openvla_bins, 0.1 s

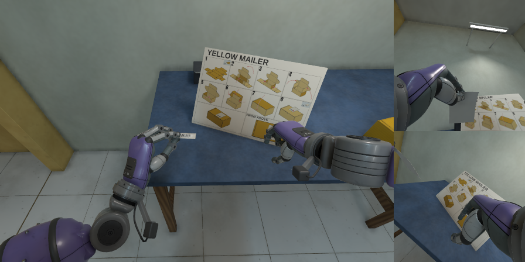R 201 50 520, -10 48 87, -20 -87 45, 25, tips 15 20 124, 15 74 126, 6 44 74, -10 41 66. L -53 16 457, 62 -39 68, 18 91 36, 0, tips 15 -42 124, 21 -52 125, 4 -51 125, -12 -47 120. Base. Head 0 48. Camera 590, 0 -67 -74

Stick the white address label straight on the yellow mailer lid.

128 128 128 128 128 128 66 128 128 128 128 128 128 128 128 128 128 128 128 128 128 128 128 128 128 0 128 128 128 128 128 128 128 128 128 128 128 128 127 119 129 128 128
